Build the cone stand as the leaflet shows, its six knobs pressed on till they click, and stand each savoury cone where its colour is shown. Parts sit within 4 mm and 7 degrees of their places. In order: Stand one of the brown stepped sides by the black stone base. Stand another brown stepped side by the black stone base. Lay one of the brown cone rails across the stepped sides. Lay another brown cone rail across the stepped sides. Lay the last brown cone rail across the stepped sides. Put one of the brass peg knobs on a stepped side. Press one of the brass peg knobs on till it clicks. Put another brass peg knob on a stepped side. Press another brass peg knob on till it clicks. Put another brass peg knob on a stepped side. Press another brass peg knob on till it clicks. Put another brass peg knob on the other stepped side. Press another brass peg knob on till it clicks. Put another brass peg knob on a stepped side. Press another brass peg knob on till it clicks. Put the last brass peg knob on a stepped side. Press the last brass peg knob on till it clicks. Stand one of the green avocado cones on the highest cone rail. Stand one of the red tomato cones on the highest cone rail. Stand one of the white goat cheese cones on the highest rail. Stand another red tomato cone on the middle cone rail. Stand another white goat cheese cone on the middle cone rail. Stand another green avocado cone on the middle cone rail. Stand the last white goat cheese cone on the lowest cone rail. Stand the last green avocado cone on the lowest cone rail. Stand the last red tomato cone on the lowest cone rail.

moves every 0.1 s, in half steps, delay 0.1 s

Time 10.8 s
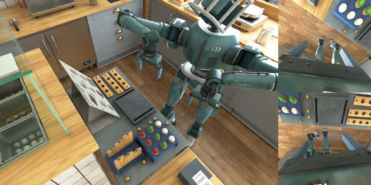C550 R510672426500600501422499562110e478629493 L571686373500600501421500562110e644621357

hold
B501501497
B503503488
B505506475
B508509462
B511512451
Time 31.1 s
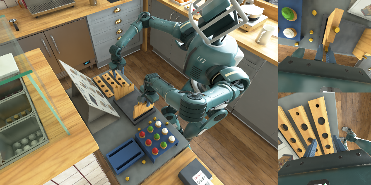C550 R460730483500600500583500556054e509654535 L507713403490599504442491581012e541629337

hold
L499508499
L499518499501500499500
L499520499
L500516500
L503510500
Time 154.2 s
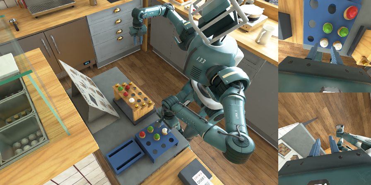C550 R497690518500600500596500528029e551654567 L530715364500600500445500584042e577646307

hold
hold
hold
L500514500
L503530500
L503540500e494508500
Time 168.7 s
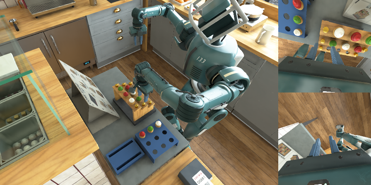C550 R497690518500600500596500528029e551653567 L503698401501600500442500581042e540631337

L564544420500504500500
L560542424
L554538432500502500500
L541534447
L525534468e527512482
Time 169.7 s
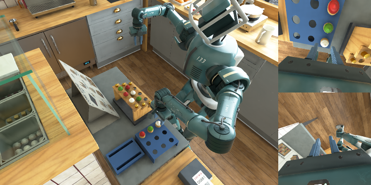C550 R497690518500600500596500528029e551653567 L522714376500600500445500583042e562641315

L500500500
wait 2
L500516500
L501532501
L501540501
L500540500
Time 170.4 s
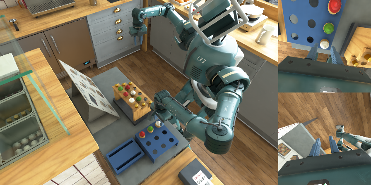C550 R497690518500600500596500528029e551653567 L522719376500600500445500583042e561642315

L500532500e490508507
L501524499
hold
L500504500
hold
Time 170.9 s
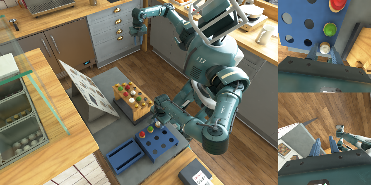C550 R497690518500600500596500528029e551654567 L523725376500600500445500583042e560645315

hold
L500498500500500500489
hold
hold
hold
L500496500
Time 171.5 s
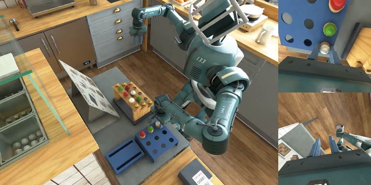C550 R497690518500600500596500528029e551654567 L523725376500600500445500583032e559645315

L500476500
L500450500
L500420500
L499400501
L496400510e508452509
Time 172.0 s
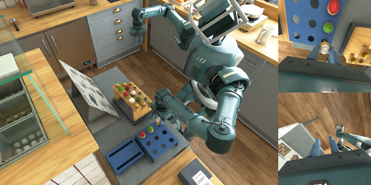C550 R497690518500600500596500528029e551654567 L522712376499600500445500583032e562641315

L488410525
L473436550
L461466573499498499500
L454486591
L449496598500498500500e420482581
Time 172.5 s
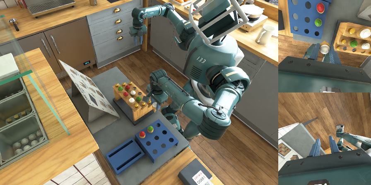C550 R497690518500600500596500528029e551653567 L516694389500600499444501583032e555630322

L448500599503496500500e427484589
L447502601
L447500601501498501500
L449500601
L449500601501498501500
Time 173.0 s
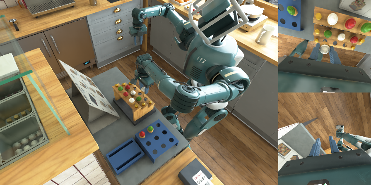C550 R497690518500600500596500528029e551654567 L502694416501600500442501582032e536627346

L448502596
L453508584501498501500e471512591
L463516566
L478530540
L488538520
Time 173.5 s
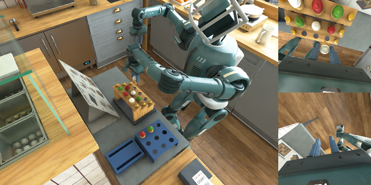C550 R497690518500600500596500528029e551653567 L491697438501600500441500581032e526631371

L494526506
L497510500
hold
hold
hold
L499528499
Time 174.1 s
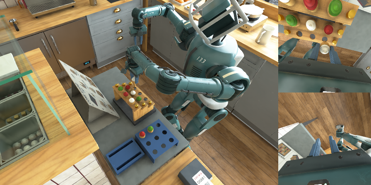C550 R497690518500600500596500528029e551653567 L490701440500600500441500581032e525634374

L496556498
L497564500
L499556499e494522506
L500544500
L500530500
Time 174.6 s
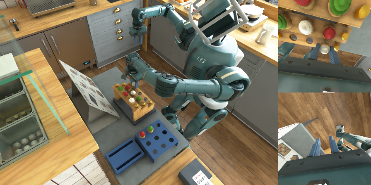C550 R497690518500600500596500528029e551653567 L489713439500600500441500581032e523640374

L500516500
hold
hold
L500502500500500500510
hold
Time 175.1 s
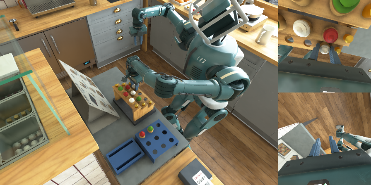C550 R497690518500600500596500528029e551653567 L489717439500600500441500581032e523642375

hold
hold
L500486500
L500460500
L501432499
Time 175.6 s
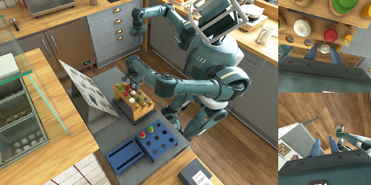C550 R497690518500600500596500528029e551653567 L489715439500600500441500581042e523642375

L501410499
L505410485e516450485
L511426459
L520458434
L526492414
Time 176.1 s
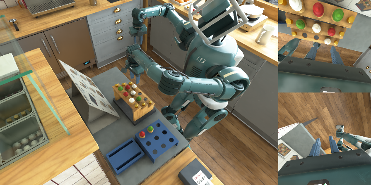C550 R497690518500600500596500528029e551654567 L491695434500600500441499581042e527631370

L529514403499502499500
L529520397e536500408
L529522395499502499500e543502409
L531522393500502500500e550506408
L532522395500502500500
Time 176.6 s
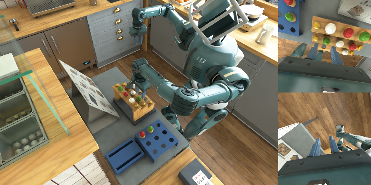C550 R497690518500600500596500528029e551654567 L499698406500600500442500582042e536630345

L531522396499502499500
L531524396499502499500
L531522396499502499500e570516431
L528526404
L523536420499502499500
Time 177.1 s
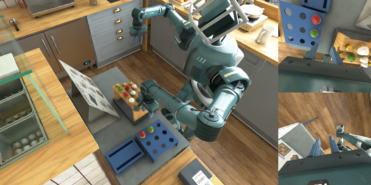C550 R497690518500600500596500528029e551654567 L507704378500600500444500583042e553635323

L516546444
L508548470
L503536492
L501516499
hold
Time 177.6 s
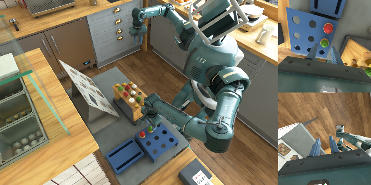C550 R497690518500600500596500528029e551654567 L510715368501600500445500583042e561641315

hold
L499500501
hold
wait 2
L501514501
L501530501
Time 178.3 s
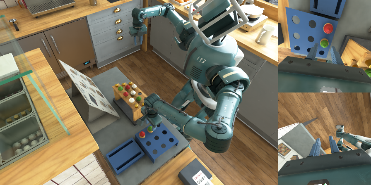C550 R497690518500600500596500528029e551654567 L510715368500600500445500583042e560641315

L501540501
L500540500e491510503
L500532500
L500522500
L501512499
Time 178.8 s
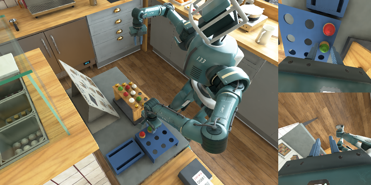C550 R497690518500600500596500528029e551653567 L510724368500600500445500583042e558644316

L500504500
hold
hold
L500500500499500501489
hold
hold
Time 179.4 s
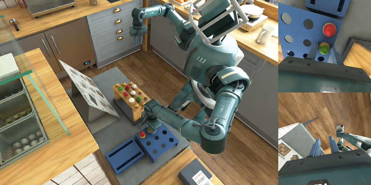C550 R497690518500600500596500528029e551653567 L510726368500600500445500583039e558645316

hold
L500496500
L500476500
L500452500
L500424500
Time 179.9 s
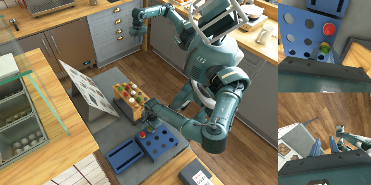C550 R497690518500600500596500528029e551653567 L510722368500600499445500583032e558644316

L501404501e520460498
L500398503e516458502
L498404510501500499500e507462507
L492420535e487460521
L487440562
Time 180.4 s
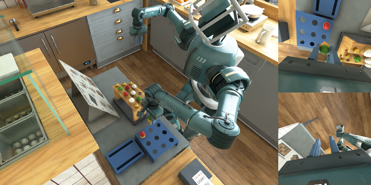C550 R497689518500600500596500528029e551653567 L510697370500600500444500583032e563635316

L482466583500498500500
L478486596
L478496601500498500500
L478496604500498500500e436478578
L478496607e441480583
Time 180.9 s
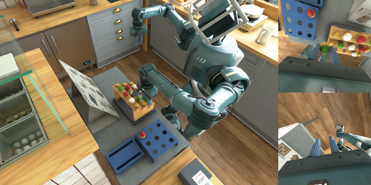C550 R497690518500600500596500528029e551654567 L505691394500600499443501582032e548628330

L478496607501498501500e446488585
L479498603501496501500e451496585
L479504597e457500582
L482524580e463512571
L487546562e470522556
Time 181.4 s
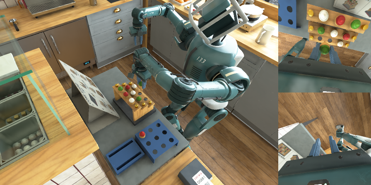C550 R497689518500600500596500528029e551653567 L499691422500600500442500581032e534625353

L491554534e479526533
L495544513e488520514
L499526501
hold
hold
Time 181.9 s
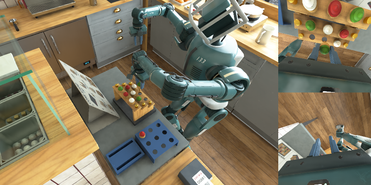C550 R497690518500600500596500528029e551654567 L498701428500600500442500581032e529630362

hold
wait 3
L499526499499498499500
L499554499500498497500
L500564500
L500556500
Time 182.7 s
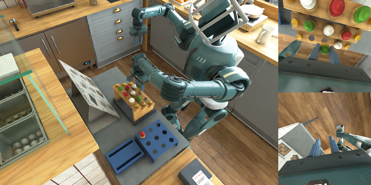C550 R497690518500600500596500528029e551654567 L498707428501600500441501581032e528633362

L500544500
L500530500
L500516500
hold
hold
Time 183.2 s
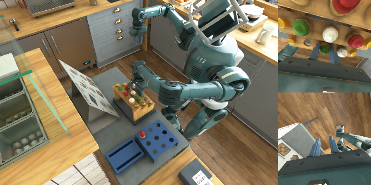C550 R497690518500600500596500528029e551654567 L498717428501600500441501581032e526639363

hold
L500498500500500500510
hold
L500500500
hold
L500488500
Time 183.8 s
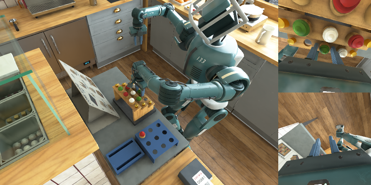C550 R497690518500600500596500528029e551654567 L498717428501600500441501581042e526639363

L500462500e507474499
L500432500e511460497
L500410500e516454496
L502404490
L502412476
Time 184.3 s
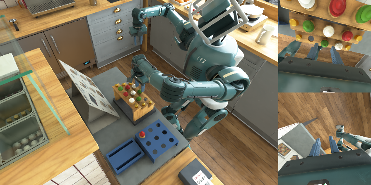C550 R497690518500600500596500528029e551654567 L498704428501600500441500581042e528631362

L501440452500502500500
L500478425
L499506407500502500500e532502426
L501520397e537508423
L503524395e540514423
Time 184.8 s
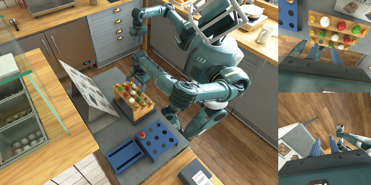C550 R497690518500600500596500528029e551654567 L498692413500600500442500581042e535626348

L503526393499502499500
L503526393
L503526393499502501500
L503526393499502501500
L503526395e551520449
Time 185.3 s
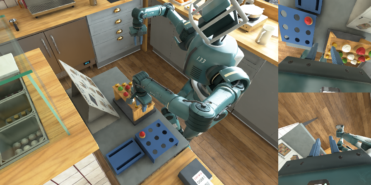C550 R497690518500600500596500528029e551653567 L498698384500600500443500582042e548632328

L502534407500502500500e545518460
L500550425
L500558448
L501554475
L502538493
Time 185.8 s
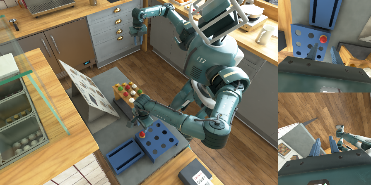C550 R497690518500600500596500528029e551654567 L499710361500600501444500583042e558639317

L500518500
hold
hold
hold
hold
L501514501
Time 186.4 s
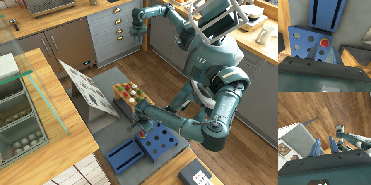C550 R497690518500600500596500528029e551654567 L499715360500600500444500583042e558642317

L501530501
L501538501499502499500
L500538500
L500532500500500500500
L500522500
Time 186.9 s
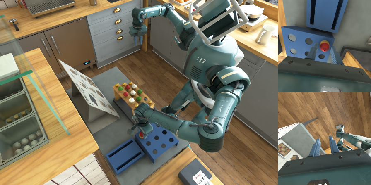C550 R497690518500600500596500528029e551654567 L499723361500600500445501584042e556645317

L500512500
hold
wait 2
L500500500500500500489
hold
hold
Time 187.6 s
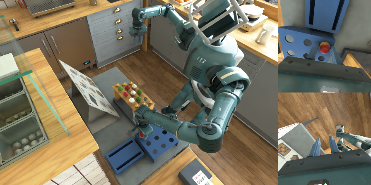C550 R497690518500600500596500528029e551654567 L499725361500600500445500583036e556646317

hold
L500486500e503486500
L500464500
L500434500
L500408500
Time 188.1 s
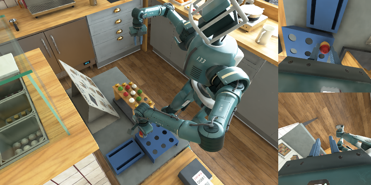C550 R497690518500600500596500528029e551653567 L499720361500600500445500583032e556644317

L500396506
L502398517e507458507
L505418540e492458518
L510444568500498500500e480462528
L512468591
